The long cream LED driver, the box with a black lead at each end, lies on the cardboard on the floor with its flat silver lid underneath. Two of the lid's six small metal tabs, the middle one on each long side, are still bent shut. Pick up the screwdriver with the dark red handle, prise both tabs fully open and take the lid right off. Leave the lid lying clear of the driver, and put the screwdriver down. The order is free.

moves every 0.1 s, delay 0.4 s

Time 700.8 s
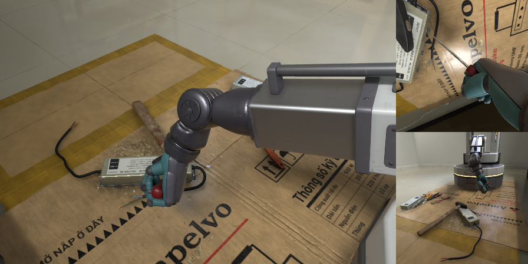C543 R467623345413549498547582467000t516564599i521535570m505528573r491526569l480527565e518567339

R504501492509485492500i494494498l502495497
R504502492509484492500l502494498
R504503493509484492500l502494498
R504504495509485492500l501494497
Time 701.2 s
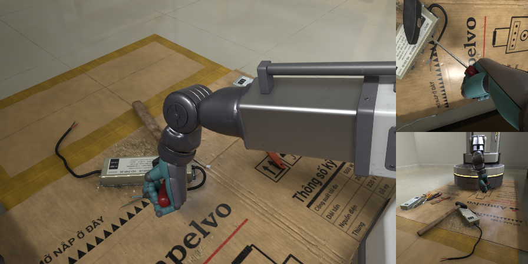C543 R469624341421560487561578489000t516564599i521535570m505528573r492526570l481533566e513565336

R504504495509485492500i497495500l499496497
R504504495509485491500i498496502l498500497
R504505495509485491500i499496502l499504501
R505505495509485492500l502506502
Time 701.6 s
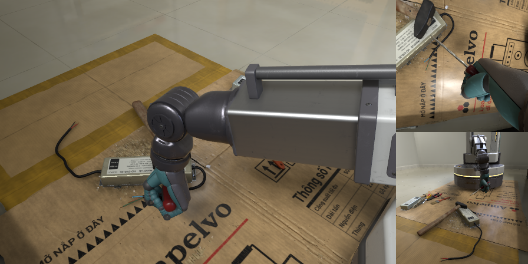C543 R471626337433571478569571514000t516564599i520535570m505528573r492526569l481526565e508564331

R505505495509485492500i497495501l503507502
R505505495509485492500i495494498l503507502
R504505495509485492500l503505500
R504505494509485492500i494494498l504501498
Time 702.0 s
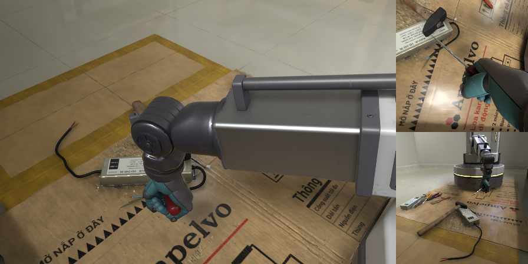C543 R474628335447581475572558538000t516564599i521535570m505528573r491526569l480527565e504565325

R504505494509485492500l503496496
R504506494509485492500l502494498
R505506494509485492500i494495498l502494497
R505505494509485492500l501494497
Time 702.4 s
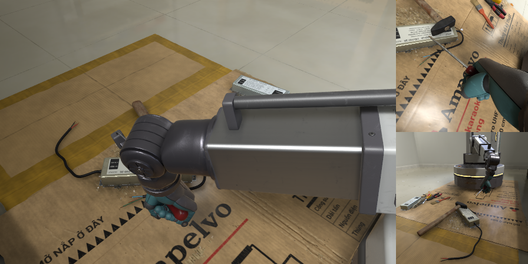C543 R476630333462589476567544560000t516564599i520535570m506528573r492526569l481533566e502567318

R504505494509485492500i497495499l500496497
R504506494509485492500i499496502l498499498
R505506494510485492500i500496502l499504500
R505506494510485492500l501506502
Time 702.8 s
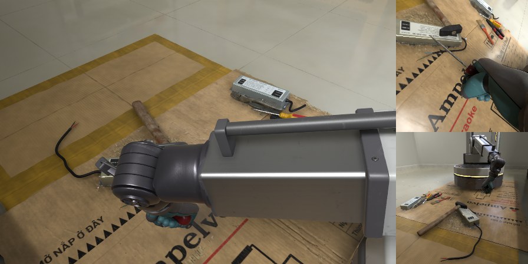C543 R479633331478596481555528578000t516564599i519535570m505528573r492526569l481527564e501570310

R504509494508487493500i498495501l503506502
R503515496505491495500i498496501l503507502
R502519497503494497500i498496502l503505500
R501520498i497495500l503502498
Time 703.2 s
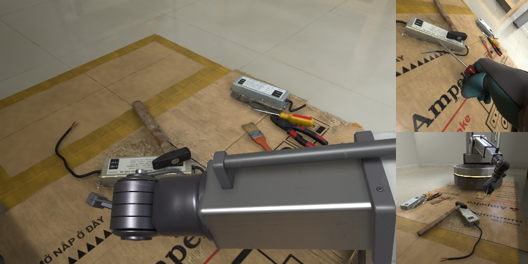C543 R481636329493599492539511592000t517564599i521535570m506528574r491526569l480526564e501575301

R501519499i495494497l502497497
R500518500i494494498l502494497
R500518500l502494498
R500517500i494495498l501494497
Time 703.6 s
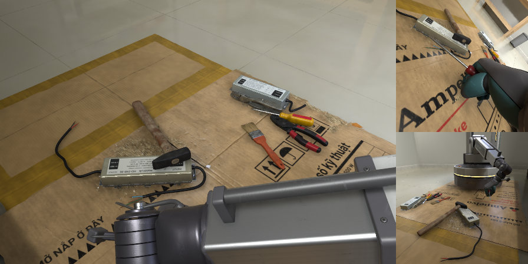C543 R483642327500600498527502596000t517564599i521535570m506528574r492526569l481533566e501583298

R500512500i496494497l499496498
Ri499495500l499499498
Ri500494499l499503499
Ri501493497l501506502
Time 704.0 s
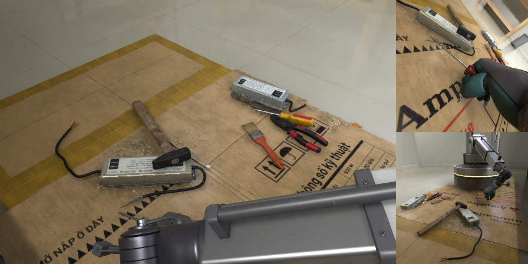C543 R483650327500600498527502596000t517564599i519535570m506528574r492526569l481527564e501589298

Rl503507502
Ri498494497l503507502
Ri496494498l503505500
Ri494494498l503501499
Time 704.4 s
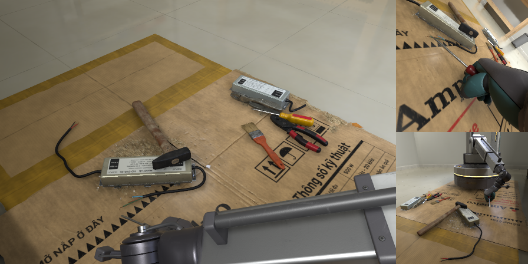C543 R483652327500600498527502596000t518564599i520535570m506529574r491526569l480526564e501590298

Rl503496497
Ri494494498l502494498
Rt498485516l502494498
Rt496469520i496494498l501494497
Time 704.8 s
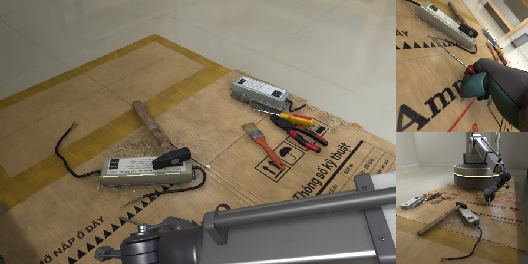C543 R483652327500600498527502596000t518564598i520535570m506529574r492526570l481533566e501590298

Ri499493498l499496497
Rt500480508i502495501l498499498
Ri503500504l499504501
Rt501496502l501506502
